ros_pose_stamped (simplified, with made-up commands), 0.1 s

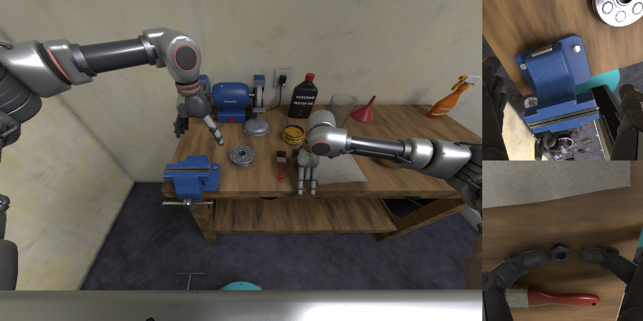R 521 -237 880, 0 0 -100, -100 0 0, 31, tips 0 -25 129, 23 99 132, 0 23 130, -23 99 132. L 542 135 1061, 0 0 -100, -39 -92 0, 126, tips 0 76 145, 23 -74 147, 0 -74 147, -23 -74 147. Base. Head 0 49. Camera 128 0 1406, 66 0 -75, 0 -100 0
right_pose: {position: {x: 0.5210, y: -0.2374, z: 0.8802}, orientation: {x: -0.707, y: 0.707, z: 0.000, w: 0.000}}
right_gripper: {position: 0.0310}
right_thumb: {thumb_x: 0.0000, thumb_y: -0.0253, thumb_z: 0.1288}
right_index: {index_x: 0.0230, index_y: 0.0990, index_z: 0.1323}
right_middle: {middle_x: 0.0000, middle_y: 0.0234, middle_z: 0.1303}
right_ring: {ring_x: -0.0230, ring_y: 0.0990, ring_z: 0.1323}
left_pose: {position: {x: 0.5418, y: 0.1345, z: 1.0612}, orientation: {x: -0.980, y: 0.201, z: 0.002, w: 0.001}}
left_gripper: {position: 0.1261}
left_thumb: {thumb_x: 0.0000, thumb_y: 0.0757, thumb_z: 0.1449}
left_index: {index_x: 0.0230, index_y: -0.0741, index_z: 0.1465}
left_middle: {middle_x: 0.0000, middle_y: -0.0741, middle_z: 0.1465}
left_ring: {ring_x: -0.0230, ring_y: -0.0741, ring_z: 0.1465}
base: {forward: 0.0000, left: 0.0000, turn_left: 0.000}
head: {pan: -0.001, tilt: 0.849}

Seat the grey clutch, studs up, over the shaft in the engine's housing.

right_pose: {position: {x: 0.5210, y: -0.2375, z: 0.8794}, orientation: {x: -0.707, y: 0.707, z: 0.000, w: 0.000}}
right_gripper: {position: 0.0256}
right_thumb: {thumb_x: 0.0000, thumb_y: -0.0203, thumb_z: 0.1288}
right_index: {index_x: 0.0230, index_y: 0.1030, index_z: 0.1293}
right_middle: {middle_x: 0.0000, middle_y: 0.0194, middle_z: 0.1303}
right_ring: {ring_x: -0.0230, ring_y: 0.1030, ring_z: 0.1293}
left_pose: {position: {x: 0.5420, y: 0.1345, z: 1.0610}, orientation: {x: -0.980, y: 0.200, z: 0.002, w: 0.001}}
